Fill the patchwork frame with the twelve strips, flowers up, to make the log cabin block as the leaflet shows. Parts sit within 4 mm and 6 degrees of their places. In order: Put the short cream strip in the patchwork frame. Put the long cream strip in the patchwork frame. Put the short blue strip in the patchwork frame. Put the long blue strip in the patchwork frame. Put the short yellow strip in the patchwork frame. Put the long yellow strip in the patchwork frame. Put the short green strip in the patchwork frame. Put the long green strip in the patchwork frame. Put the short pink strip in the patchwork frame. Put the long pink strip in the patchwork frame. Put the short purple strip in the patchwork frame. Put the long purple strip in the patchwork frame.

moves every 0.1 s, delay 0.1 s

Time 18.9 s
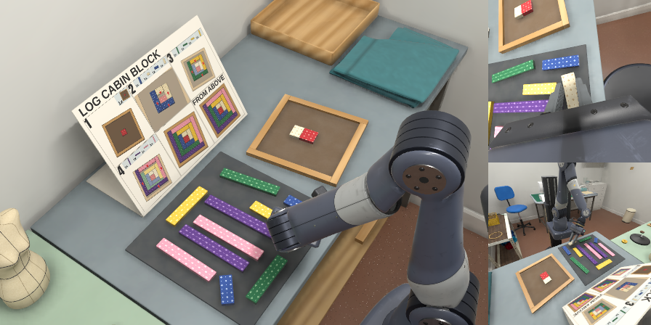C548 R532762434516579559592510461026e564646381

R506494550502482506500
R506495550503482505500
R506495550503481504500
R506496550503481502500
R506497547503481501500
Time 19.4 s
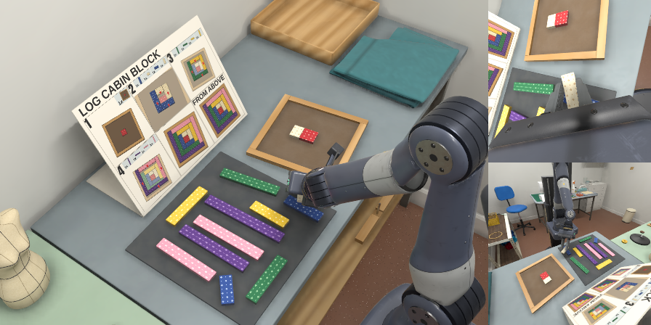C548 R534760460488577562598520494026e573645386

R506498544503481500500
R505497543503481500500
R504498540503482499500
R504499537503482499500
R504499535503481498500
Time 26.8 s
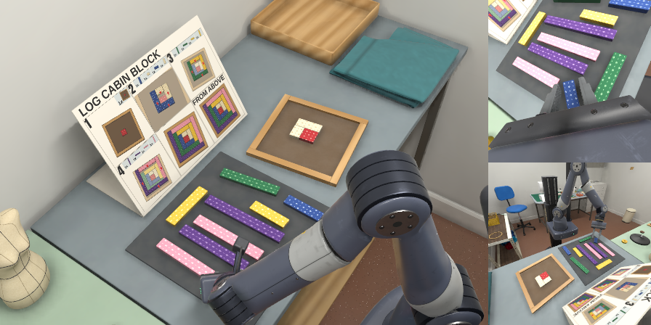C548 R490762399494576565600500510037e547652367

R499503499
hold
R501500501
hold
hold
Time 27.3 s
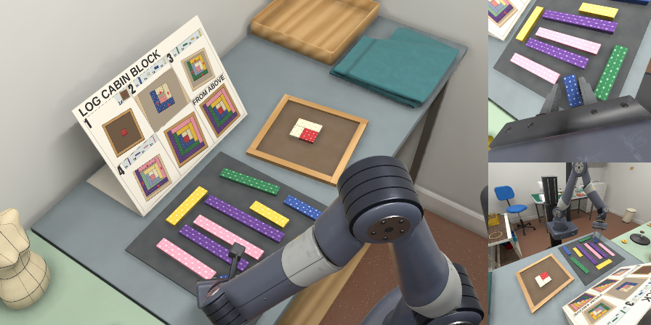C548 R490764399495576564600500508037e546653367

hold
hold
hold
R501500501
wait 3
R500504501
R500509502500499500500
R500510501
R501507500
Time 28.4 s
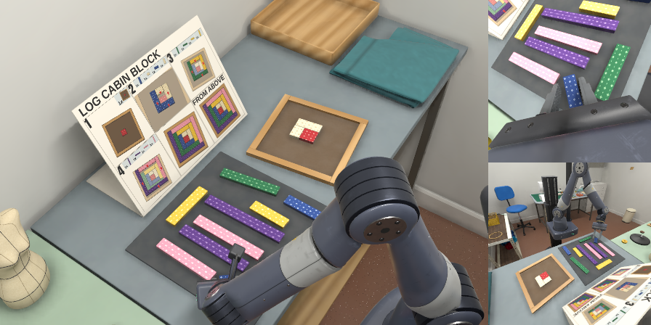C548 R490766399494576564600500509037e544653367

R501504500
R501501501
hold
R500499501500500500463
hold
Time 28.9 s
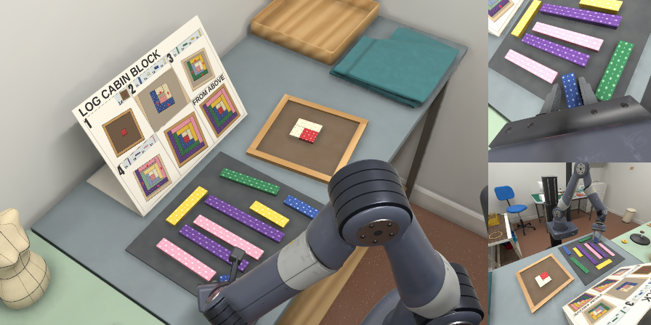C548 R490768399494576564600500509037e543654366

hold
hold
hold
hold
R502492500500500502500
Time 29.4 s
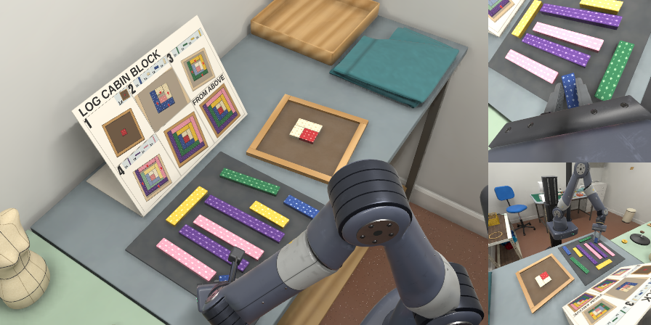C548 R490768399494576564600500509026e543654366

R503485503500501503500
R509485515499502502500
R517489529499504500500
R523492540499506499500
R526494546499507499500
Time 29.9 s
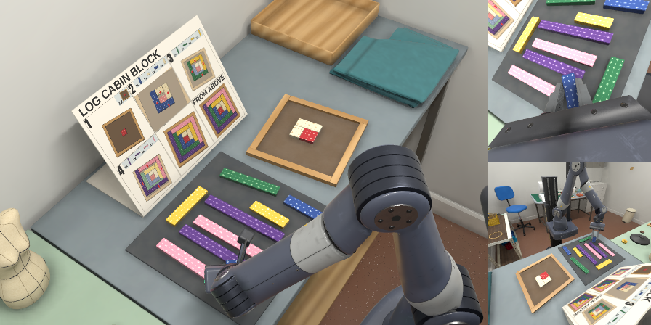C548 R496762410496577564600502504026e551650372

R528496549499509499500
R528496548500509498500
R527496547500509498500
R528497548500509499500
R528497549500510500500
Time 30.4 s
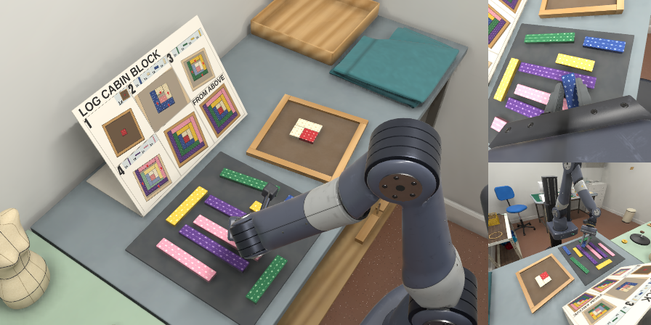C548 R510760435508578562599499488026e556648382

R528498548500510499500
R527498548500509499500
R527499548500508500500
R527499548501508500500
R528500548501508500500
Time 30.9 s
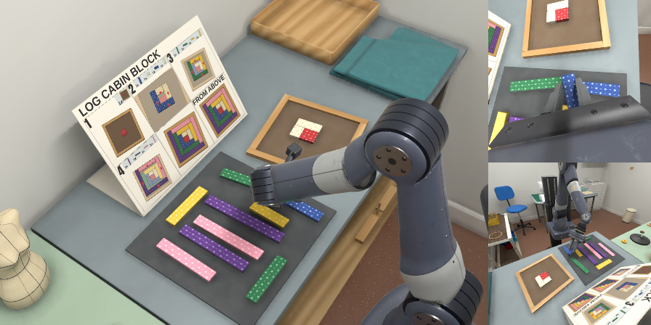C548 R525759461519579559596499471026e559650393

R527500547501507500500
R527500548501507500500
R527501549501506500500
R527502548502505500500
R528503548502505500500
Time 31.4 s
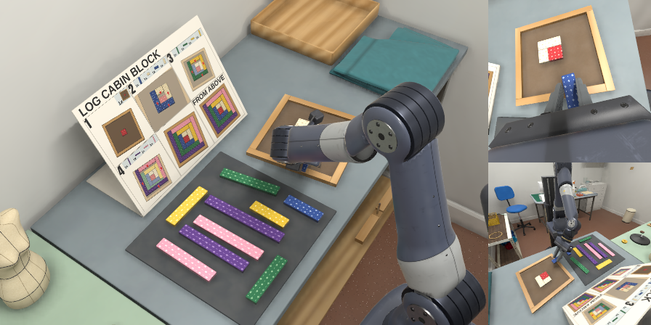C548 R538760484525578557592499461026e560653403

R527503547502504499500
R524502543502503499500
R519502535502502500500
R513503525502501500500
R508505515
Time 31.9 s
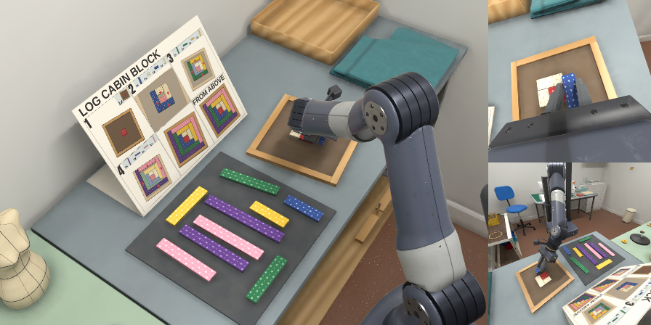C548 R551762506529577557589500455026e563658417

R503504506
R501503501
R501501499500501500500
hold
R500500500
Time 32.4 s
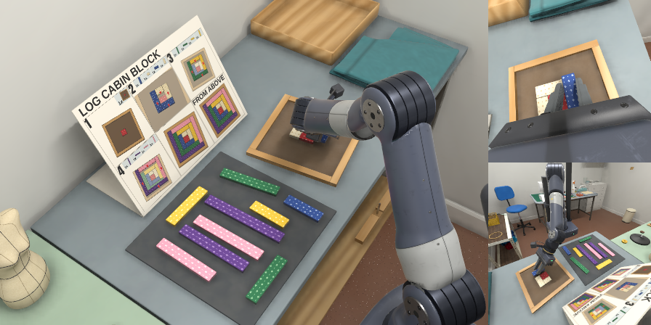C548 R552764508530576558589500455026e563660420

hold
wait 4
R501499498
hold
R500499499
hold
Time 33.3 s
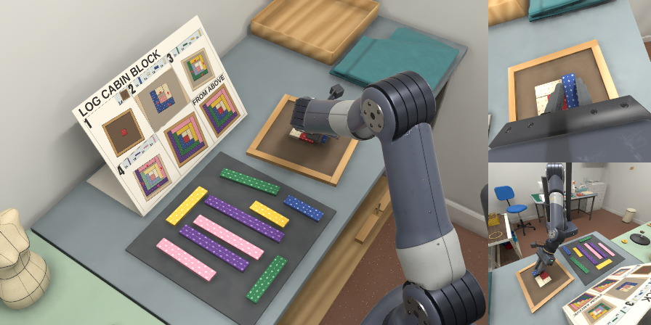C548 R552764508530576558589500454026e563660420

hold
R501503499
R500506499501500499500
R500507499
R500506500
R499504501
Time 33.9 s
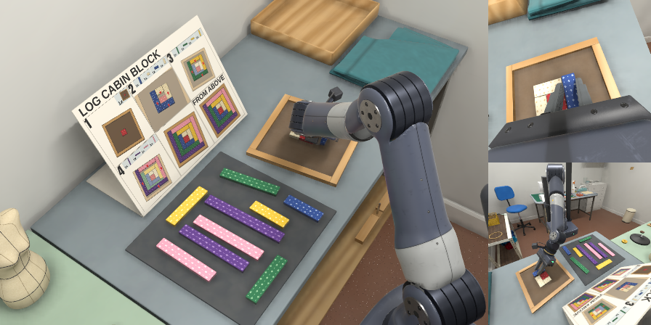C548 R552766508530575558589499454026e561662421

R498501501
R498499500
R499499500500499500511
hold
hold
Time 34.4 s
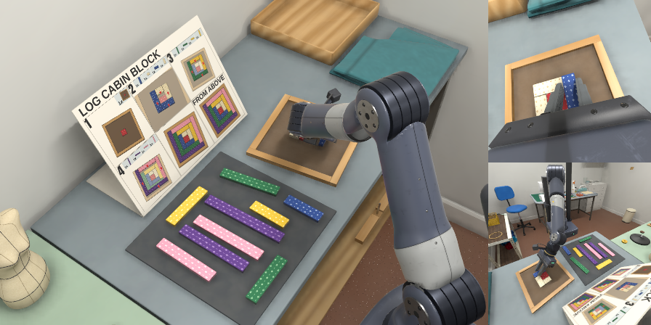C548 R551767509530576558589499455032e561662422

hold
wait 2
R501495499501500501500
R501490498501499501500
R499489493501495500500
R496492487500491499500
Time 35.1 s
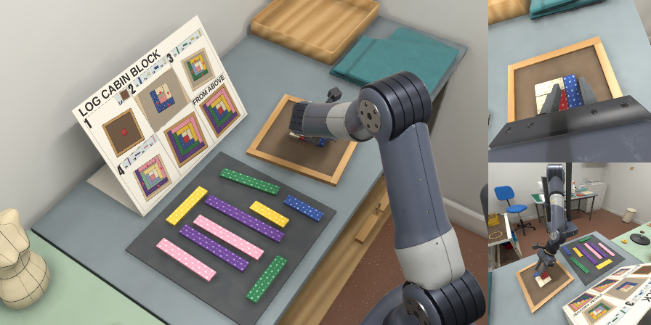C548 R551764508528575560590500457037e562660419

R494493481499487499500
R493495478499484499500
R493495477499482499500
R493495477499482499500
R493495476499483499500
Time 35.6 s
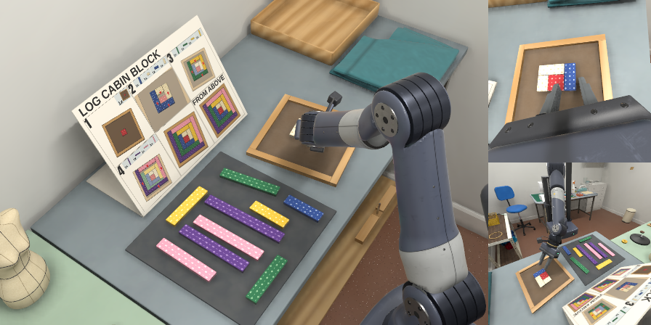C548 R548762498515575564598498480037e566654411

R492496476499483499500
R492497476500482499500
R493498475500482499500
R493498475499482499500
R492498475499482500500
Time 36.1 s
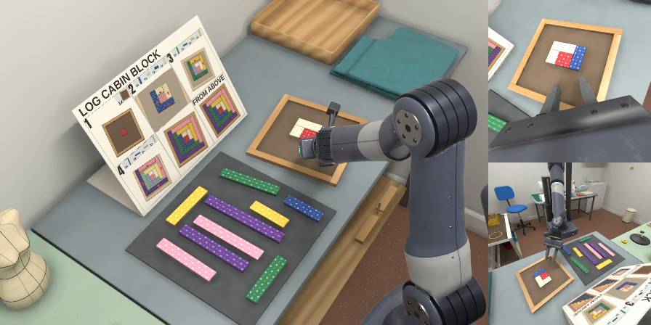C548 R543760484493576565599496516037e573648399

R492499475500483500500
R492500474500483500500
R492501473499482500500
R492501473499482501500
R492502473499482501500
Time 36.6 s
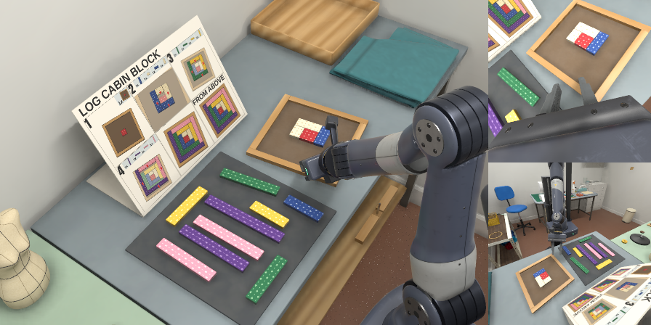C548 R539759472474576559590496544037e577646393

R492503473499482500500
R492504473499482501500
R492504473499483501500
R493504476499485501500
R494504480499487501500
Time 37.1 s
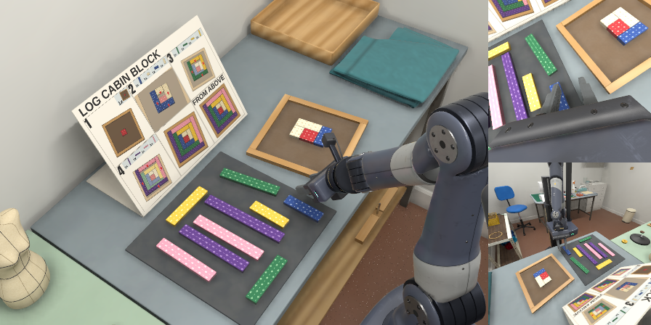C548 R534761455454577545569498573037e580644388

R496505486499490501500
R498505491498494500500
R499505496
R500504499
hold
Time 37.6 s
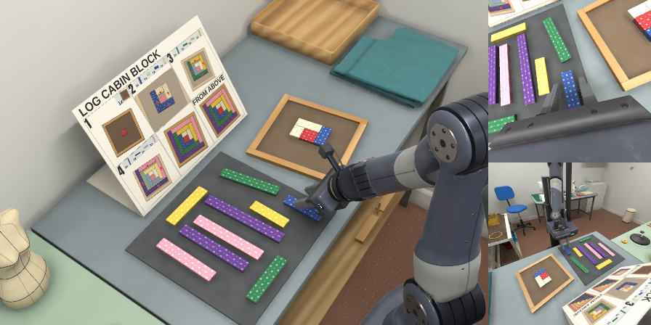C548 R532763450448577537559500581037e580644389

R500501501
hold
hold
hold
R499502498
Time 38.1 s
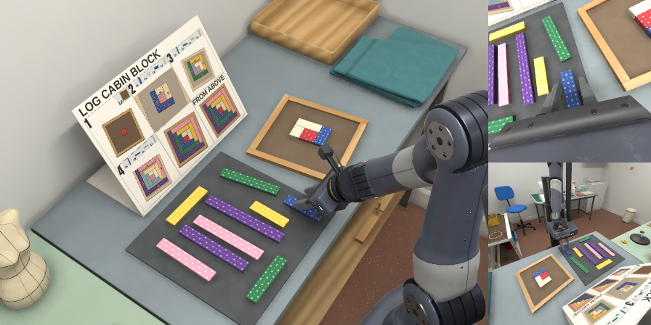C548 R532764450449577537559500581037e579645390

R498504497
R498507497
R500508499
R500508500
R500505500
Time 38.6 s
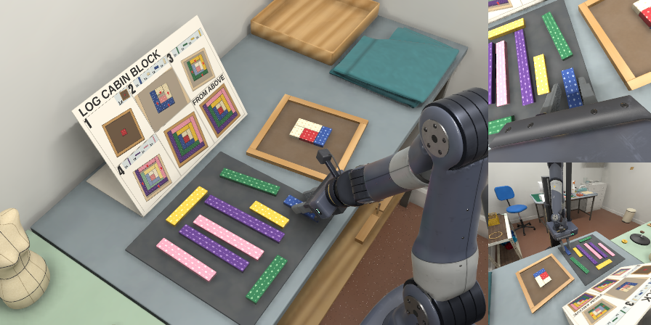C548 R531766449449577537559500581037e578645393

hold
R501501500
hold
R501500500500500500463
hold
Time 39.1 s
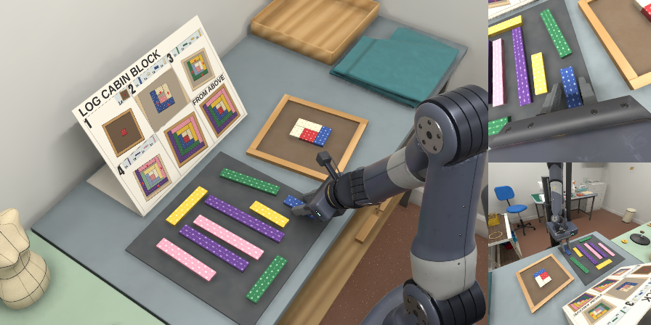C548 R531768449449577537559500581037e577646395

hold
hold
hold
hold
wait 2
R499492500502499501500
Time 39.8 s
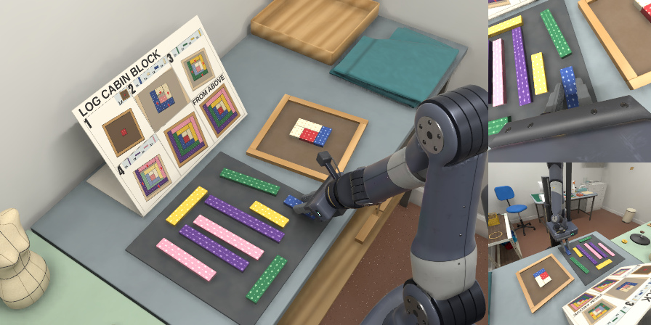C548 R532768449449577538559500581026e577646395

R498484503504499503500
R495480515505498504500
R490479529505497505500
R488482540504496504500
R488484548503495504500
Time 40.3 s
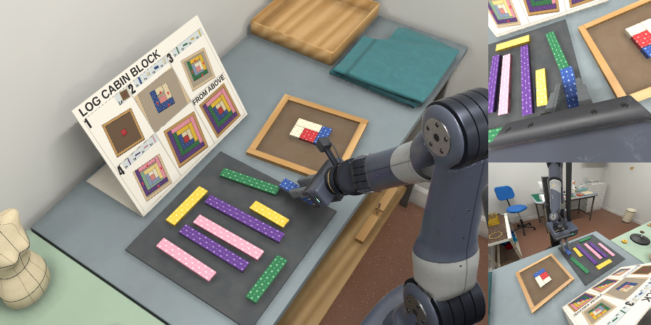C548 R528759460442570541555498583026e579646394

R493489552501494502500
R499495553500495501500
R506501552499495499500
R512507548497496496500
R517511541496497495500
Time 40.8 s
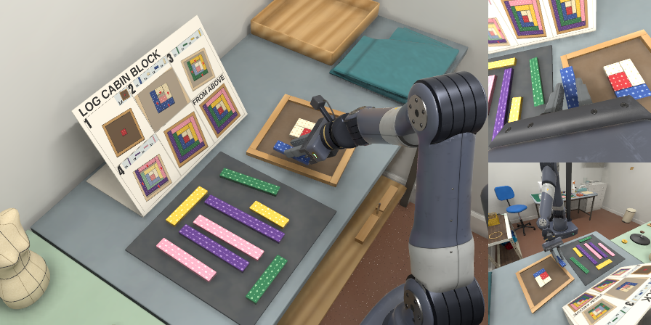C548 R528758488438572533547499588026e578653413

R518513534496498495500
R514511522498499496500
R508509512498500498500
R504506505
R501504501
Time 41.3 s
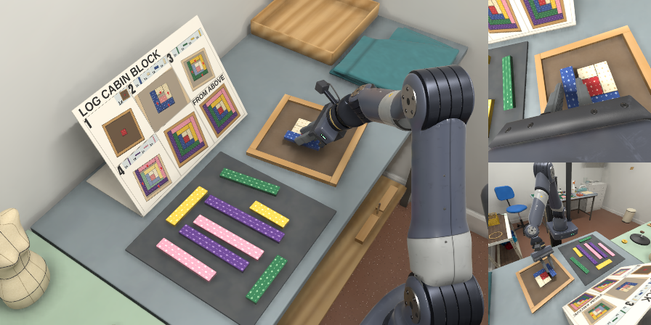C548 R534763499442576528545502589026e579659423

R500501499
hold
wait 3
R501503500500500499500
R501506500499500498500
R501507500
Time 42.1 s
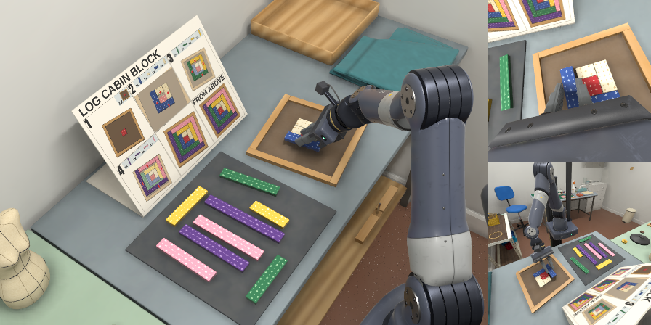C548 R535765499443577528545501589026e578660424

R501506501
R501504502
R501501502
R501500501
R501499500500501500511
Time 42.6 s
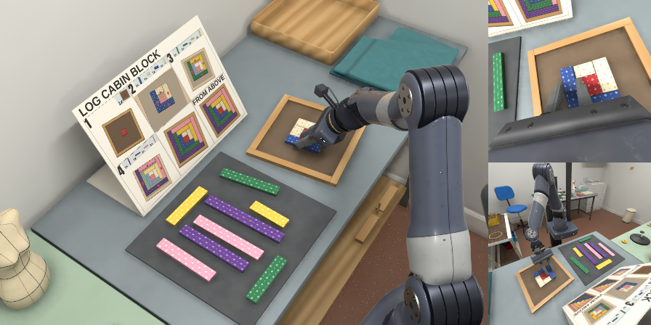C548 R535767500443578527545501589026e578661426

hold
hold
hold
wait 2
R500494498501500500500
R498488495502500501500
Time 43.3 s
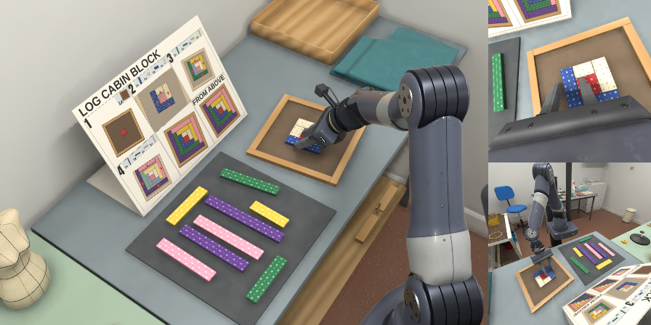C548 R535767500443578528546501589037e578660425

R493486484502503503500
R489489472502505504500
R485491463502506504500
R482492459501506504500
R481494457501506503500
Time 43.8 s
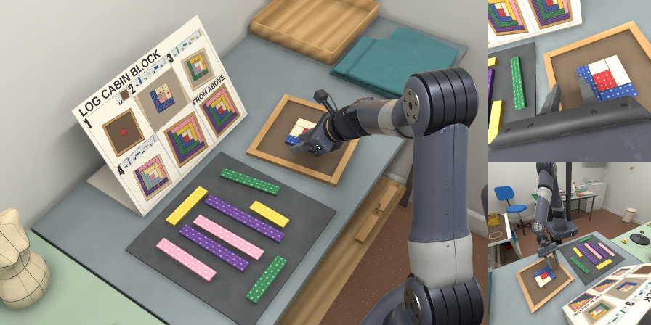C548 R530761489442574534551501586037e577654415

R481495456501506502500
R481497457500504501500
R481499456500503500500
R480502456499502499500
R480504457498501498500
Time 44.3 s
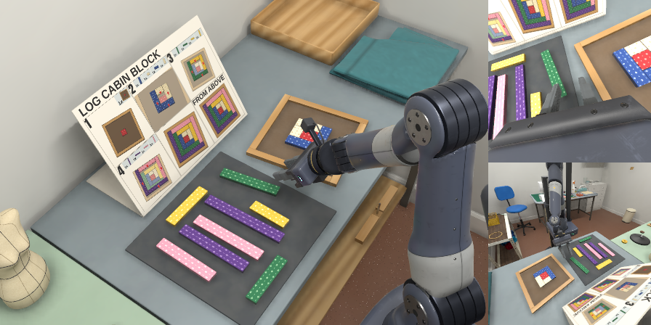C548 R519759464444572541559501580037e574647396

R482505461498500498500
R486505467498499498500
R490506477498499498500
R494507486499499498500
R497506494499500499500
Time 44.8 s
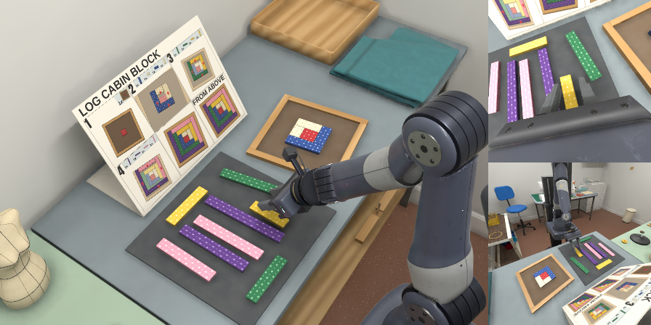C548 R511762447447575539560501580037e572646390

R499504498
R500502500
hold
hold
hold
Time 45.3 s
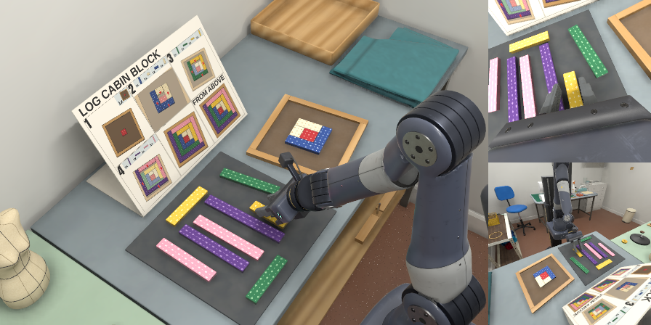C548 R511764446447576538560501580037e570646391

hold
R502505501
R502510501500500499500
R502510501499500498500
R501507500
R501504500499500499500
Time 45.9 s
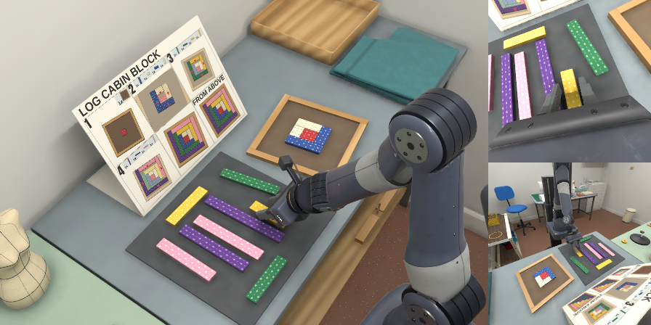C548 R511767446449577538560500580037e568647394

hold
hold
R500500500500500500463
hold
hold
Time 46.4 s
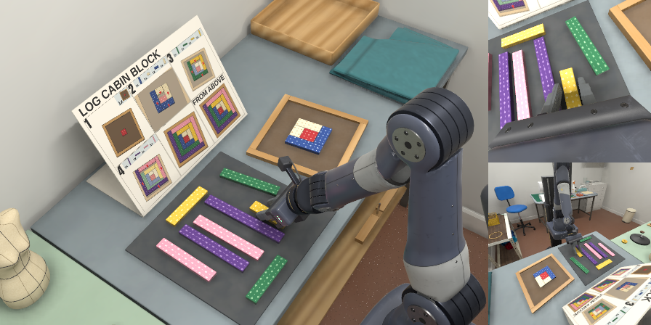C548 R511768446449578537559500580030e567648395

R501499500
hold
hold
hold
R501492501502500502500
R501484503503501503500
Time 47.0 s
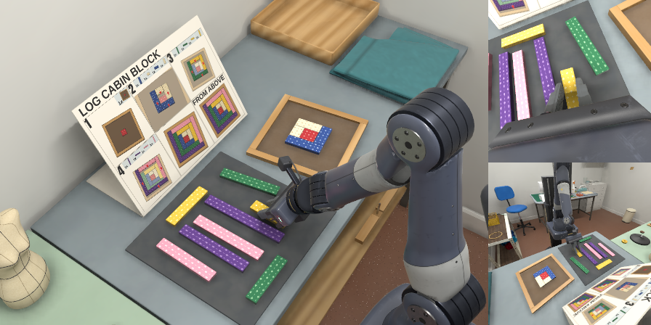C548 R511768446449578537559500580026e567648394

R503484512502506501500
R505489523500512499500
R507492531499516499500
R508494535499518498500
R509494537499519497500
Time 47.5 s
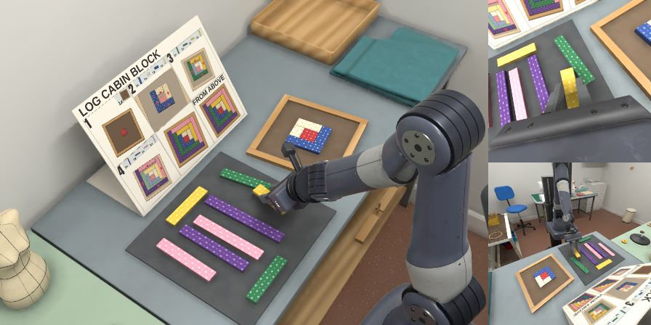C548 R513762455455576546571499571026e570646392

R509495537499520498500
R509495536499520499500
R508496535499519498500
R508497535499520498500
R508498534500520499500
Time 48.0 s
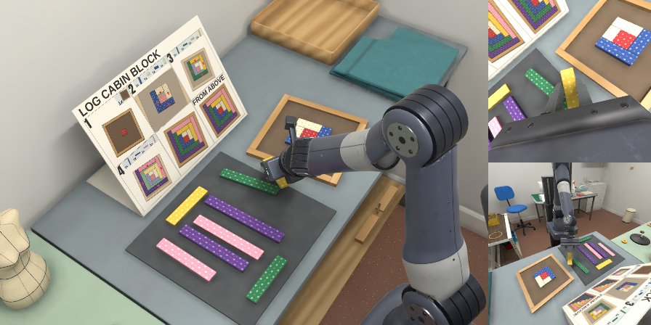C548 R518760476479579557593497538026e564650400

R508499533500519500500
R508499533500519500500
R509500533500519500500
R509500532501519500500
R508501531501519500500
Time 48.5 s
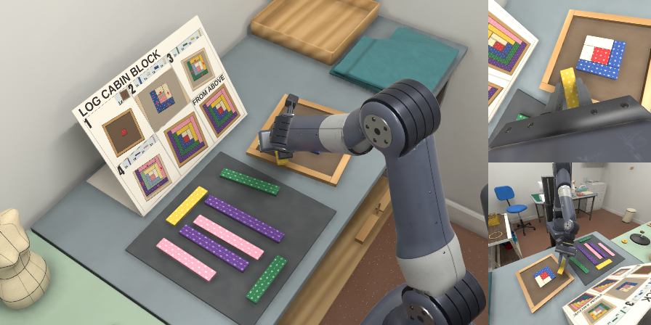C548 R522760493499580560600497506026e560655408

R508502531502519500500
R508502531502519501500
R508502530502519501500
R507502527502517501500
R506503522502514501500
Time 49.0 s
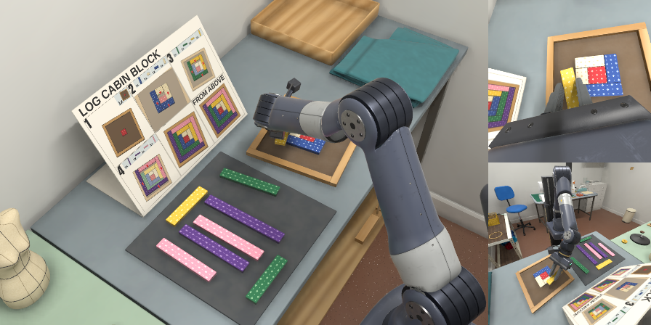C548 R526761511522578558594498467026e552666422

R504503515502510501500
R503504509501506500500
R502504504
R501503501
hold
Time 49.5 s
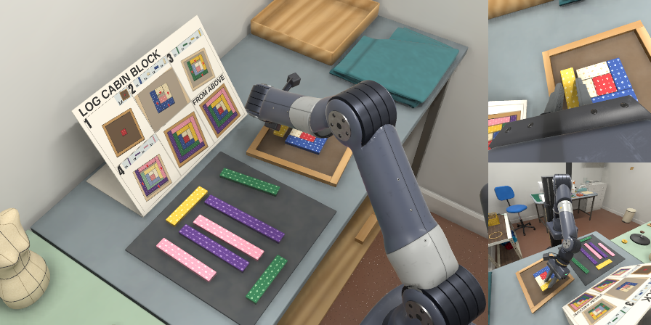C548 R528764517529577556589499455026e550671426

hold
hold
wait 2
R501503499
R502506499
R502506499501500500500
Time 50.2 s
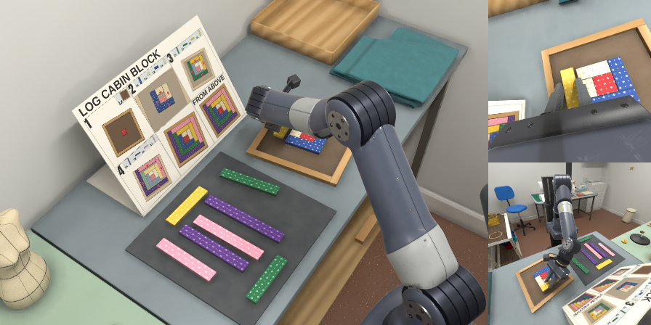C548 R528766517529577556589499455026e550672427

R502505499
R502503498
R503501498
hold
R502499499500500501511
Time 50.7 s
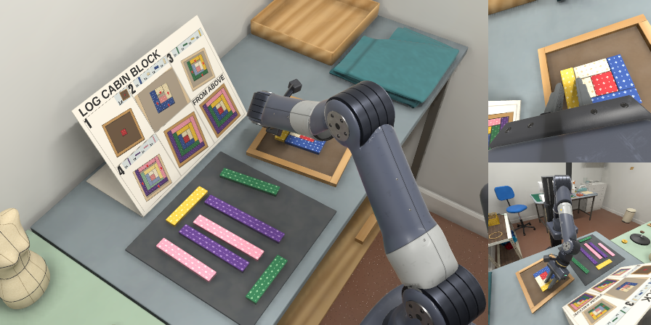C548 R529767517529577557589500455026e550672427

hold
hold
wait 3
R500494499501499500500
R499488498502497500500
R495489494502493500500
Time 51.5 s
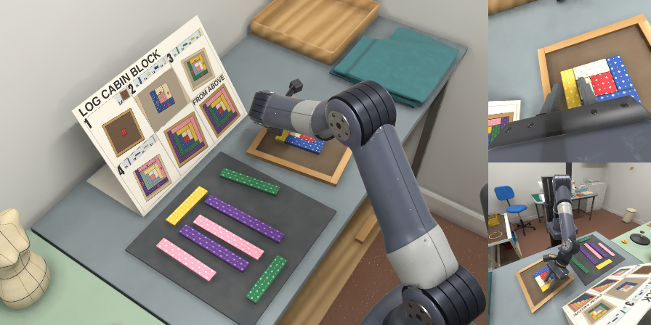C548 R529766517528576558590501456037e551670425

R491494491502488499500
R488496488502484499500
R486496486503482499500
R486496486503482499500
R486496486502481499500
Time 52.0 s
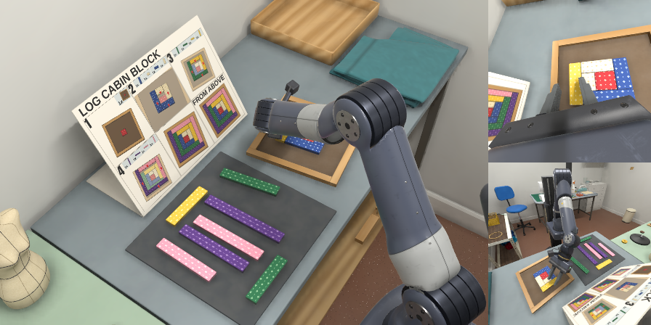C548 R523763512515574566597501478037e553665420

R486496486502481499500
R485497485502481500500
R485497485502481501500
R485497484501481501500
R485497484501481501500
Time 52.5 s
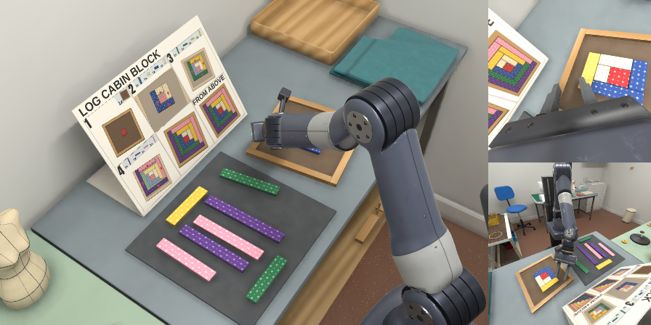C548 R515762504491571570599500513037e556660415

R485497485502481501500
R485497485502481501500
R485498484501481501500
R485498484501481501500
R485497483501481501500
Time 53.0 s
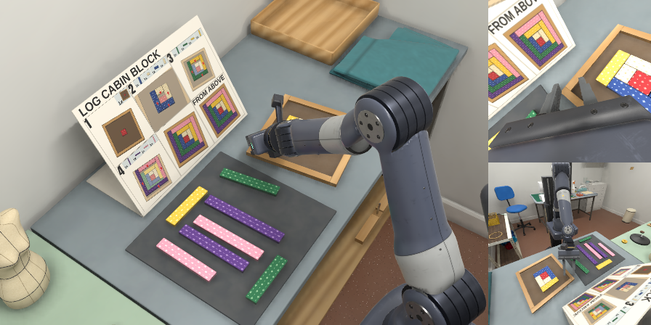C548 R506760495463569562587501550037e560656411

R485498483500481502500
R485499484500481502500
R484499484500481502500
R484499484500481502500
R485499483500481501500
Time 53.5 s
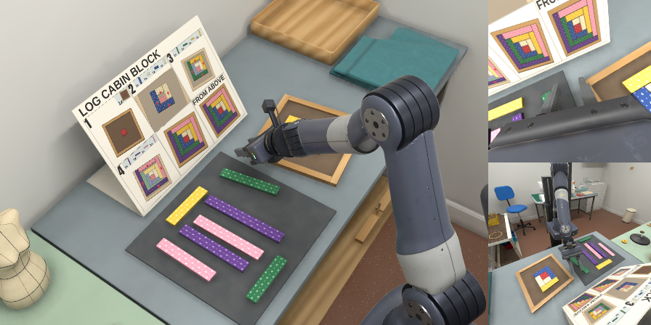C548 R498759487444567548567502574037e561656412

R485499483500481501500
R485499484500480502500
R486500485500480502500
R486499485500481501500
R486500484500481501500
